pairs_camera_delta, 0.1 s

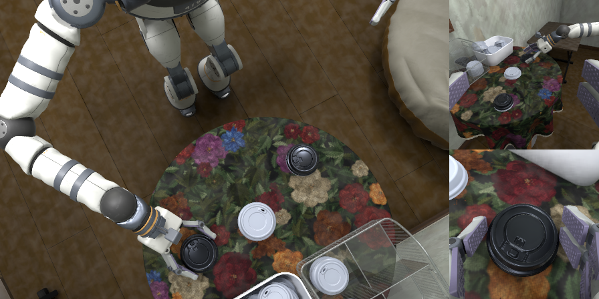R -58 238 906, 67 55 49, -48 83 -28, 86. L 206 -256 711, -48 88 6, -86 -48 15, 120. Camera 1663, -1 -19 -98

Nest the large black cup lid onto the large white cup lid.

R: position x=+6 y=-11 z=-26 rotation rx=+0.0 ry=-0.5 rz=-2.3 grip=-1 | L: position x=+0 y=+0 z=+0
